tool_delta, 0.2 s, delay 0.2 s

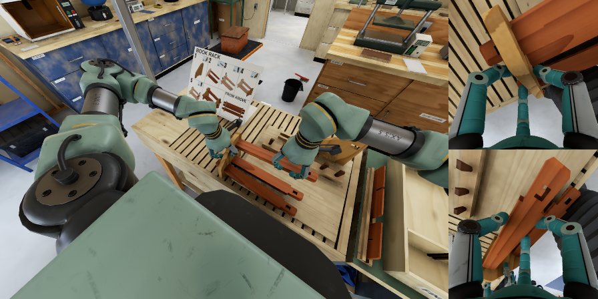R 217 454 257, 4 100 6, -59 7 -81, 42, tips 0 -34 147, 20 17 144, -20 17 145. L 8 504 354, 29 94 15, 83 -17 -53, 36, tips 0 27 146, 22 -13 146, -22 -13 146. Base. Camera 613, 0 81 59, 100 0 0

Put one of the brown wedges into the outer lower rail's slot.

R500500499500500500485t500514496i496493497m504493498 L519502444506497501499t500499500i499501500m501501500 B500500500
